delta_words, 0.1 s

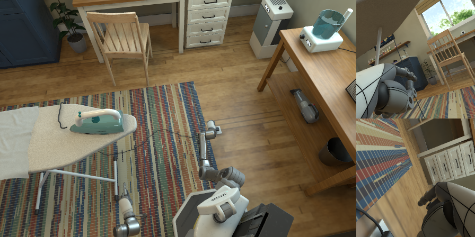R 326 1791 990, 48 82 31, -29 -18 94, 73, tips 9 -10 133, 16 112 134, 7 47 80, -11 44 71. L -320 1489 327, -14 73 67, 47 64 -61, 0, tips 27 -85 103, 31 -119 131, 5 -44 70, -11 -41 63. Camera 1925, 0 86 51, 100 0 0

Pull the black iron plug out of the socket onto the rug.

R right 14 down 20 away 6 close 13t501509500i500487501m500500500r500499500 L right 0t500500500i500500500m500500499r500499500
